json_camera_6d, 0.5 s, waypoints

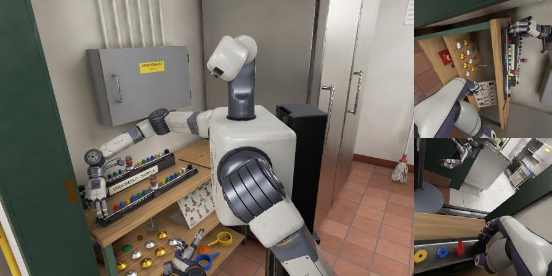R -422 301 1019, 4 94 34, 27 32 -91, 27, tips 14 26 124, 24 68 125, 6 68 125, -10 40 61, -21 39 55. L -56 342 851, 21 -57 79, 64 -53 -56, 96, tips 15 12 123, 21 -106 124, 4 -106 125, -13 -107 122, -28 -104 102. Base. Camera 662, -4 -94 -34
{"right": {"position": [-0.422, 0.301, 1.019], "rotation": [0.963, -0.126, 0.237, 0.266, 0.316, -0.911], "gripper": 0.027, "thumb": [0.014, 0.026, 0.124], "index": [0.024, 0.068, 0.125], "middle": [0.006, 0.068, 0.125], "ring": [-0.010, 0.040, 0.061], "little": [-0.021, 0.039, 0.055]}, "left": {"position": [-0.056, 0.342, 0.851], "rotation": [-0.741, -0.624, -0.248, 0.637, -0.535, -0.556], "gripper": 0.096, "thumb": [0.015, 0.012, 0.123], "index": [0.021, -0.106, 0.124], "middle": [0.004, -0.106, 0.125], "ring": [-0.013, -0.107, 0.122], "little": [-0.028, -0.104, 0.102]}, "base": [0.000, 0.000, 0.000]}

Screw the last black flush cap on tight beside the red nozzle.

{"right": {"position": [-0.421, 0.301, 1.020], "rotation": [0.572, -0.302, 0.763, 0.819, 0.157, -0.551], "gripper": 0.028, "thumb": [0.014, 0.026, 0.124], "index": [0.024, 0.067, 0.125], "middle": [0.006, 0.067, 0.125], "ring": [-0.010, 0.040, 0.066], "little": [-0.021, 0.039, 0.059]}, "left": {"position": [-0.057, 0.342, 0.850], "rotation": [-0.741, -0.624, -0.248, 0.636, -0.535, -0.556], "gripper": 0.096, "thumb": [0.015, 0.012, 0.123], "index": [0.021, -0.106, 0.124], "middle": [0.004, -0.106, 0.125], "ring": [-0.013, -0.107, 0.122], "little": [-0.028, -0.104, 0.102]}, "base": [0.000, 0.000, 0.000]}
